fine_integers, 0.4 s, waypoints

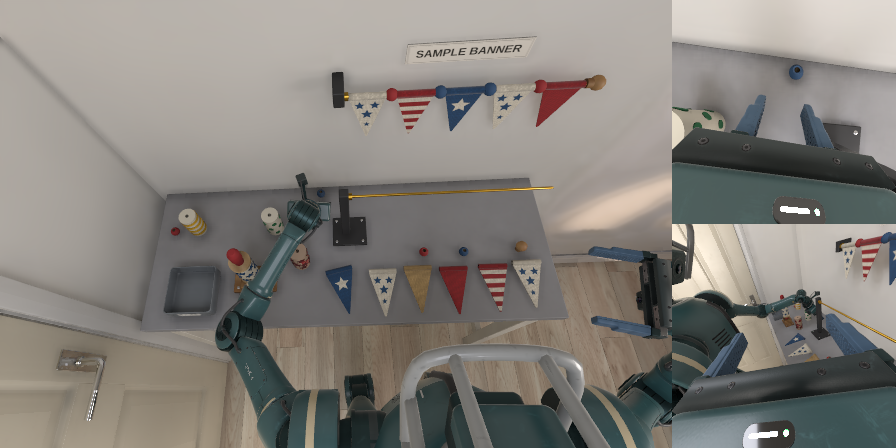R 289 -265 378, 25 96 -7, 97 -25 1, 110. L 624 253 65, 56 0 -83, -8 -100 -5, 50. Base. Camera 136 146 990, 42 4 -91, -2 -100 -5
28881,-26534,37776,-14512,-11256,-13595,11000,62435,25322,6459,-29792,1490,-9056,4986,0,0,0

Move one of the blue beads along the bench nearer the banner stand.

28905,-26541,37760,-14517,-11255,-13593,11000,66593,23939,4940,-29921,2079,-10681,4986,-15,-10,1
